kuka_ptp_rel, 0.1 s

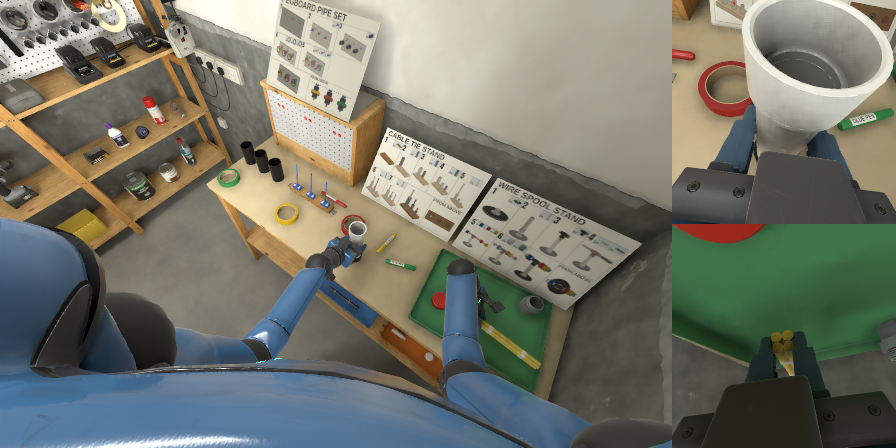R joints 7 9 69 -34 -93 -64, 406 -383 60, -29 -53 -80, 87 -49 1, 21. L joints -13 0 76 35 -23 -42, 571 48 100, 75 -40 -53, -48 -88 0, 52. Torso joints 831. Base. Camera 99 15 943, 53 12 -84, 22 -98 0

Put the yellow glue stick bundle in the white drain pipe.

R: PTP_REL {A1 -0.93, A2 -1.19, A3 5.57, A4 2.01, A5 -2.74, A6 0.15}
R: GRIP(0.4)
L: GRIP(41.8)
